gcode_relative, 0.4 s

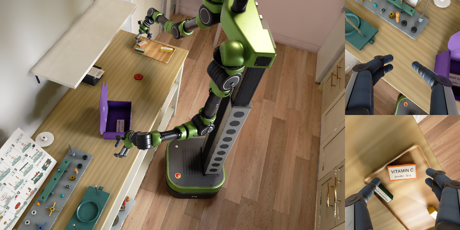R 463 -696 914, 8 -11 -99, -78 -62 0, 98, tips 0 -58 146, 12 57 147, -12 57 147. L 568 328 1003, 58 10 -81, 18 -98 0, 39, tips 0 29 145, 12 -28 146, -12 -28 146. Base. Camera 420 1127 2434, -9 -59 -80, -100 3 9

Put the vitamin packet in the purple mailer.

T1 G91 G1 X-0.2 Y-4.0 Z-15.5 A0.0 B0.1 C-4.0 S89.4
T1 M100 (thumb) 0.0 3.5 0.2
T1 M100 (index) 0.0 -5.4 0.1
T1 M100 (middle) 0.0 -4.1 0.1
T2 G91 G1 X0.0 Y0.0 Z0.0 A0.0 B0.0 C0.0 S39.3
